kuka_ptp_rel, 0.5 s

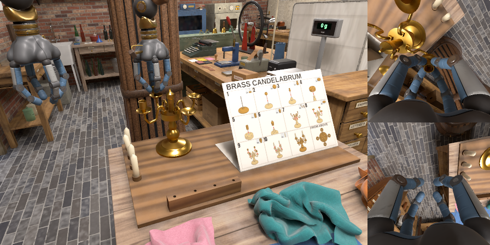R joints 80 99 -113 127 83 -66 10, 487 -435 284, 0 0 -100, 81 58 0, 40, tips 0 -30 179, 30 0 179, 0 30 179, -30 0 179. L joints 3 102 -123 125 78 -58 -147, 401 -81 239, 4 1 -100, 1 -100 -1, 22, tips 0 22 178, 21 1 178, 0 -20 179, -20 0 179. Torso joints 561. Base. Camera 1278 -249 515, -86 27 -44, 32 95 -4

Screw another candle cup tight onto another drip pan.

R: GRIP(40.3)
L: PTP_REL {A1 0.22, A2 -0.35, A3 0.39, A4 -0.09, A5 -0.02, A6 -0.52, A7 3.61}
L: GRIP(27.8)
L: SET_thumb({thumb_x 0.0, thumb_y 10.7, thumb_z 3.5})
L: SET_index({index_x 11.9, index_y -1.8, index_z 4.3})
L: SET_middle({middle_x -0.9, middle_y -12.9, middle_z 4.5})
L: SET_ring({ring_x -13.4, ring_y 0.0, ring_z 5.5})
